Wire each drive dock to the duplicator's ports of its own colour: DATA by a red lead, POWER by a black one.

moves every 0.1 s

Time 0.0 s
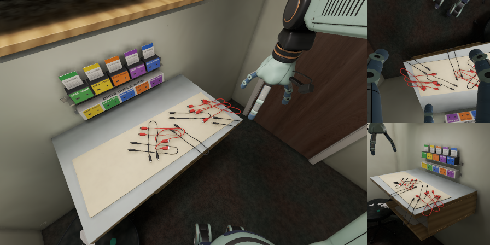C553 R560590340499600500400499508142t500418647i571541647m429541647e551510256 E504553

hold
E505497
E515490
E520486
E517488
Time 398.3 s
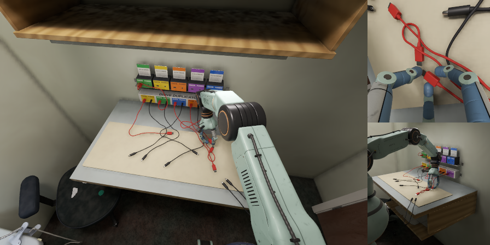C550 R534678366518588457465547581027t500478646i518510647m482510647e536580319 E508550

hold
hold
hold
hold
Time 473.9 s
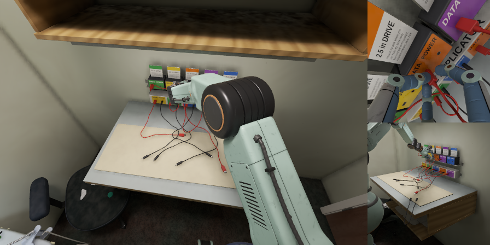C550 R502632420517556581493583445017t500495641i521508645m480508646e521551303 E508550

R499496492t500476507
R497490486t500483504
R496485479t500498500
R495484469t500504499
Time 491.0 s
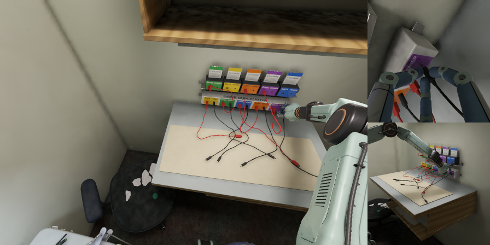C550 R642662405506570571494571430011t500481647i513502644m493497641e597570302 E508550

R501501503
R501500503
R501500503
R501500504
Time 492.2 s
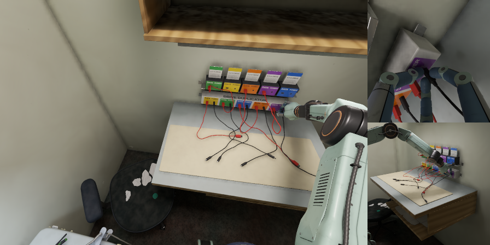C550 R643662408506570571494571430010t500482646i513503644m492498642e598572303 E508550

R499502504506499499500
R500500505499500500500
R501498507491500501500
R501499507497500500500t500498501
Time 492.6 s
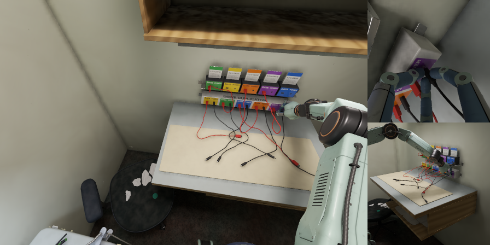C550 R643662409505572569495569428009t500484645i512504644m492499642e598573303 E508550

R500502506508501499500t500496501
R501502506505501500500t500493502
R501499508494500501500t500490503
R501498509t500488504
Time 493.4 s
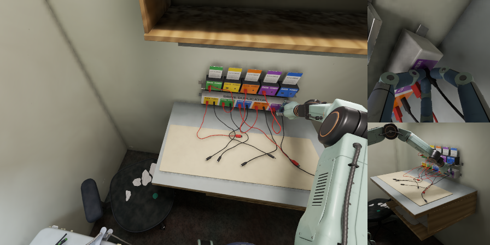C550 R643662409506570571494571430008t500485644i513504644m492499642e598573304 E508550

hold
R502500508500500500500
hold
hold
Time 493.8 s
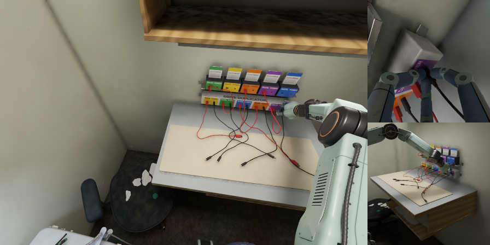C550 R643662409505571571494571430008t500486644i513504644m492499642e598573304 E508550

R501502508504500500500
R501503508506500499500
R501501509499500500500
R501499510491500501500
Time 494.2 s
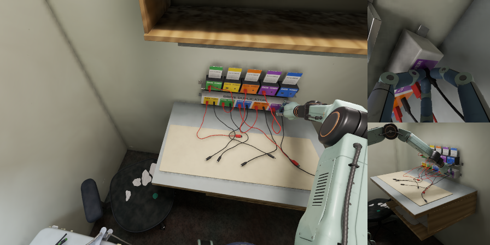C550 R643662410505570571494571430008t500486643i513504644m492499642e598573304 E508550

R501500510494500501500
R502502508502501499500
R502503508504501499500t500491506
R502502508t500488507
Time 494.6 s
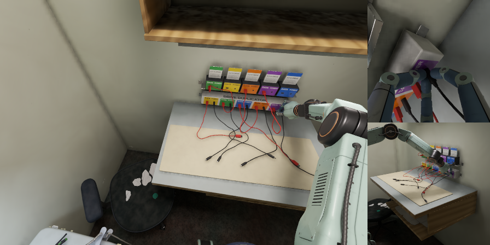C550 R643661410506570571494571430007t500487644i513505644m492499642e598573304 E508550

R502502508501500500500t500484508
Rt500478508
Rt500473508
Rt500468507
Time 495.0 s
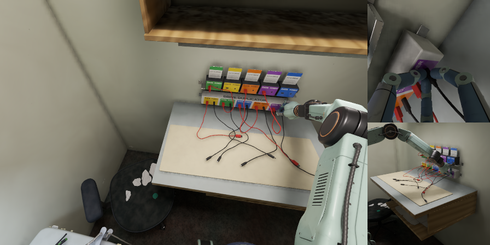C550 R643661410506569572494572431007t500487645i513505644m492499642e598573304 E508550

R501502506
R501502504
R501501503
R500500501
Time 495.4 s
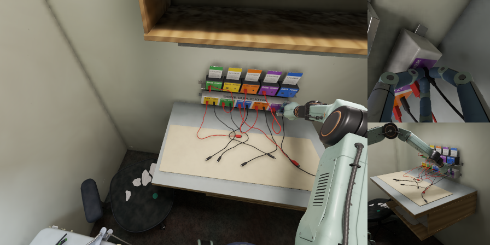C550 R643662408506569572494572431010t500483646i513501644m492496641e598572303 E508550

R500499500
R500498498
R499497497
R499496496
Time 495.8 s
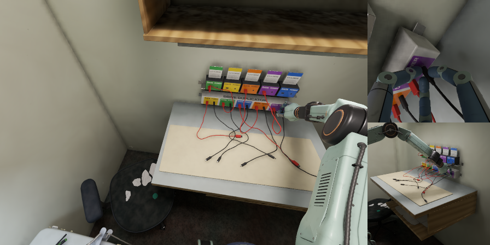C550 R642662406506570571494572430014t500477648i513500644m492495641e597571302 E508550

R499496497t500504499
Rt500513495m519500489
Rt500522491
Rt500507497i479494487
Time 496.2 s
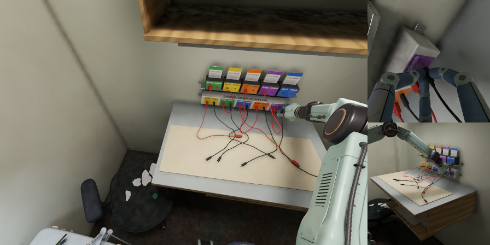C550 R642661406506570571494572431008t500486644i512503644m492495641e597569302 E508550

Rt500501500m520500490
Rt500497502i480490487
hold
R499501498503499500500
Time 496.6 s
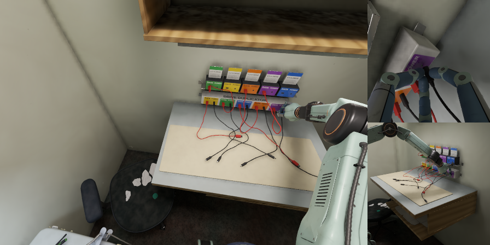C550 R642661406506569572494572431010t500483646i512502644m493494641e597569302 E508550

R499501496507498500500
R500501496510498499500
R501502496511498499500
R501504496511498500500
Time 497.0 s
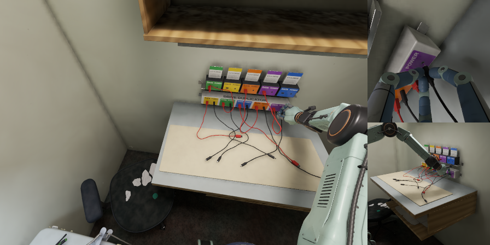C550 R642662404504558581497581442010t500483647i513502644m493494641e599569301 E508550

R501503497510498500500
R501502499506499499500
hold
hold
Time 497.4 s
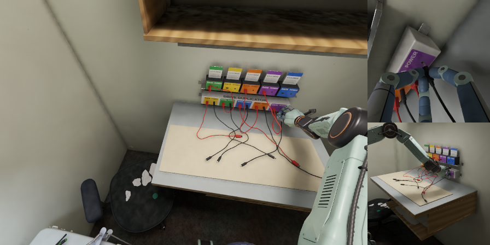C550 R642663404504552585498585448010t500483647i513502644m493494641e601571300 E508550

hold
R500499501496496501500
R501498502492492502500
R503498502490491502500
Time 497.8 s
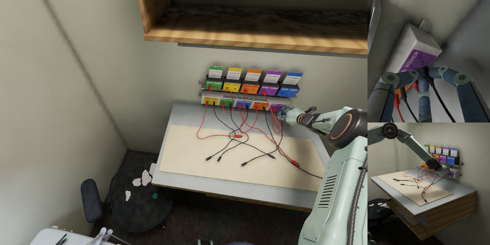C550 R642662404496558581501581442010t500483647i513502644m493494641e602572300 E508550

R503499501491492502500
R502500500494495501500
hold
hold
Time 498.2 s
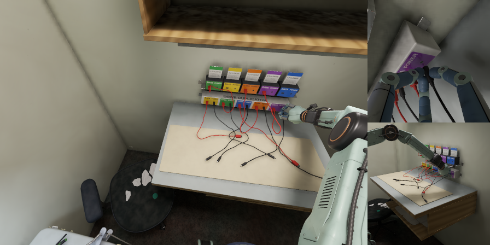C550 R643662404491564576504577436010t500483647i513502644m493494641e603575300 E508550

hold
R499500501
R498500502
hold
R500500502
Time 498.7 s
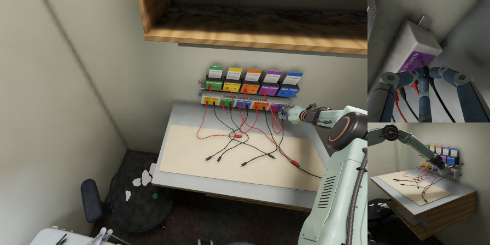C550 R642662405491564576504577436010t500483647i513502644m493494641e603575300 E508550

hold
R500500502
R500499503
R501500503
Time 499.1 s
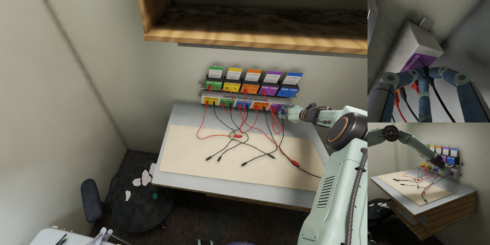C550 R643662406491564576504577436010t500483647i513502644m493494641e603576300 E508550

R501500503
R501500503
R501500504
R501500505
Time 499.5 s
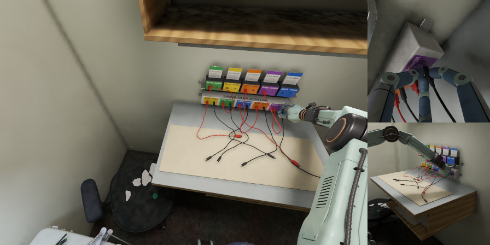C550 R643662407490564576504577436010t500483647i512503644m493494641e603577301 E508550

R501500505
R501500505
hold
hold
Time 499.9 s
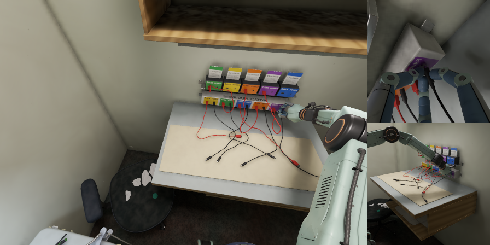C550 R643662408490564576504577436010t500482647i511504644m492494641e603578301 E508550

hold
R501501503504500500500
R503501502506500499500
R503499503499501500500
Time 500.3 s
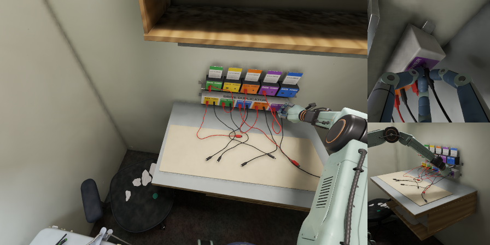C550 R643662408490561579504579439010t500482647i510504644m492493641e604578301 E508550

R502497504491501501500
R502499504498500500500
R502502503508500499500t500497500
R502501503502501500500t500495500
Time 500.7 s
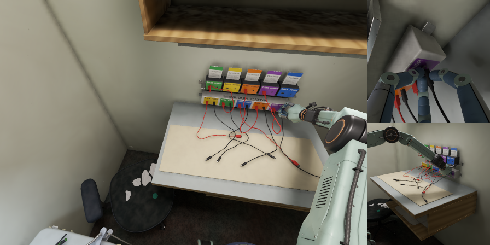C550 R643662408490561579504579439010t500482646i509505643m492492641e604578301 E508550

R502499505493501501500
R501498505496501500500t500495501i484488488
R502501504503501499500t500495502m520504490
Rt500494503
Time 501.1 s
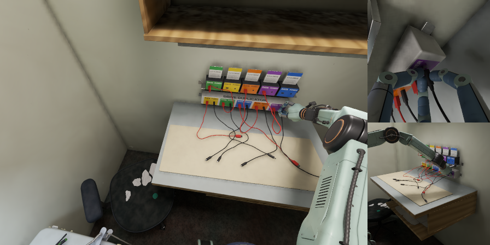C550 R644662408490563577504577437010t500482645i508505643m492492641e603579301 E508550

R502500504500501500500
R502500504
hold
Rt500498502
hold
Rt500497503
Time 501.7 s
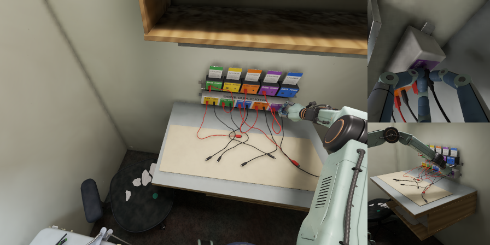C550 R644662408490564577503577436009t500483645i508506643m492492641e603579301 E508550

Rt500496504i502500498m494505503
Rt500494503i510506498m488507501
Rt500491503i510505498m490505499
Rt500487503i510506498m489505499
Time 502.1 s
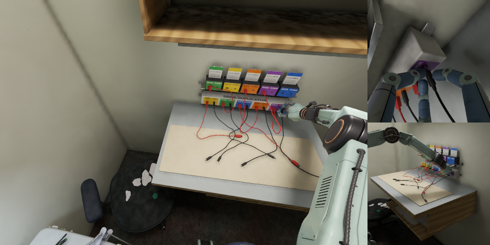C550 R644661408490564577503577436016t500485646i515509641m484497642e603579301 E508550

Rt500484503i508505501m488506503
Rt500481503i504502502m492504504
Rt500480504i501501502m496502503
Rt500480505
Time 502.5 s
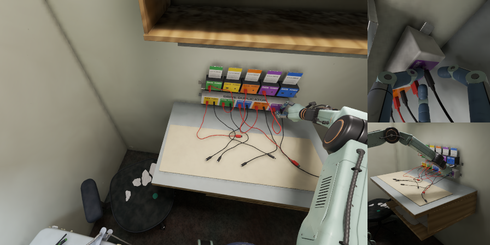C550 R644662408490564576503577436031t500482644i521513642m474502645e603579301 E508550

Rt500481507
Rt500482508i499499500
Rt500484508
Rt500484508
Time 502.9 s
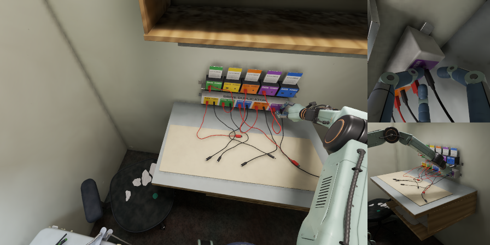C550 R644662408490564576503577436029t500482646i520513642m474502645e603579301 E508550

hold
R501501504t500494500i503501504m507509502
R501500501t500494499
R500499498501500500500i501500503
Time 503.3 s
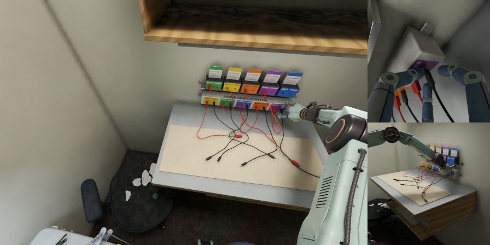C550 R644662407491564577503577436029t500482646i523514646m479510647e603578301 E508550

R498499495507503499500i498498501
R497501494513506499500i497498501
R497503494515507499500i497498500
R499504495515507498500
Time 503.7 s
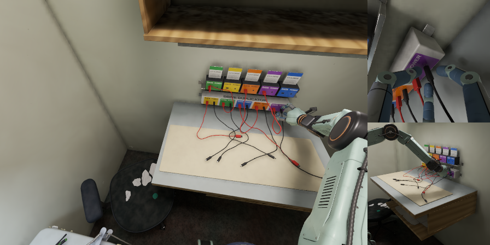C550 R643662405498549587500587451029t500478647i520512647m480511647e603574300 E508550

R498503495515507498500
R498503495515507499500
R498503495515508499500
R499504495516508498500
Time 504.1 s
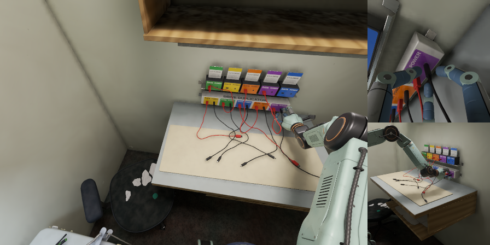C550 R642663403510529595498596471029t500478647i520511647m481511647e602576301 E508550

R499504496516507498500
R498503496514506499500
R499502497508504499500
hold
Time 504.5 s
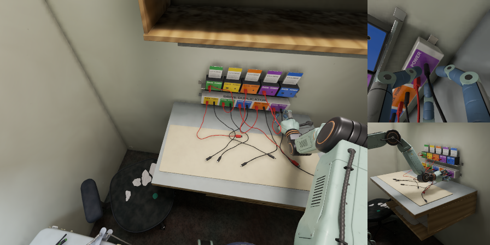C550 R642663402517513598498599487029t500478647i520511647m481511647e602582303 E508550

hold
Rt500501500i499500500m502499500
R499500501500501501500t500505500i496498500m505497500
R498499501t500505500
R499499501t500505500i496497500m505497500
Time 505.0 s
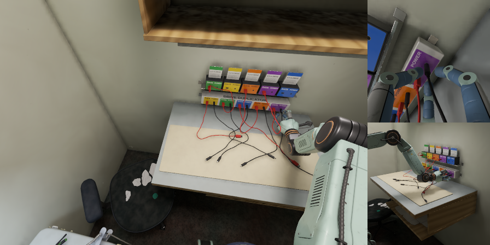C550 R642663402518513597498599487022t500482647i517510647m484509647e601582303 E508550

Rt500505500i496497500m505497500
R501500500t500505500i496497500m505497500
R501499500t500505500i495498500m505497500
R501499500t500504500i495498500
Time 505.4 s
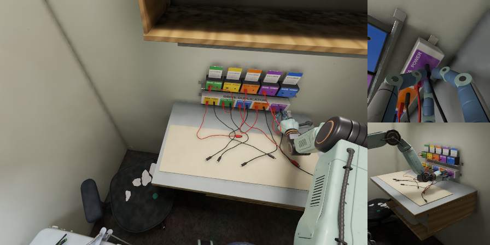C550 R642663402518513597498599487010t500488647i512507647m490506647e601582303 E508550

R501499500t500503499i496498498m504498498
R502499501t500509496i489494494m512493493
R502499503t500501500i499499500m501500499
R501499504m501499499
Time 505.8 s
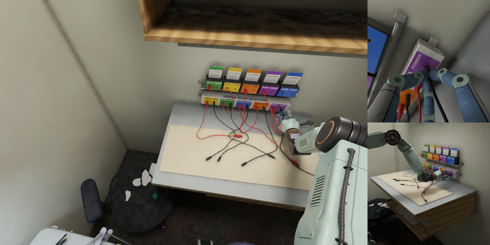C550 R643663402518513597498599487003t500491646i509505646m492505646e602582303 E508550

R500499506t500503498i495497498m506496497
R500500507t500506497i491495495m509494495
R501500508t500504498i493496496m507495496
R501500509t500504498m507495496
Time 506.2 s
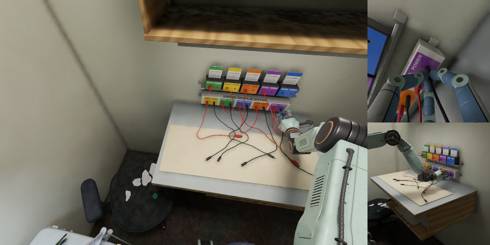C550 R643662404518513597498599487002t500492645i509505646m493505646e602583304 E508550

R501500510t500505498i492495496m509494496
R501500509t500504499i494496497m507495497
R501499510t500504498i493496496m508495496
Rt500505498i491495495m509494495
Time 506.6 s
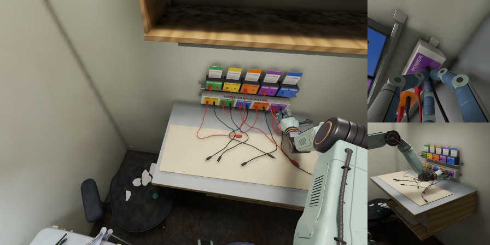C550 R643662405518514597497599487002t500493645i509506646m493505646e601583305 E508550

Rt500506497i490494494m510493494
Rt500503499i494496497m507495497
Rt500504499i493495496m508494496
Rt500503499i494496497m507495497
R501500507
R501500504
R500500502i493495496m508494496
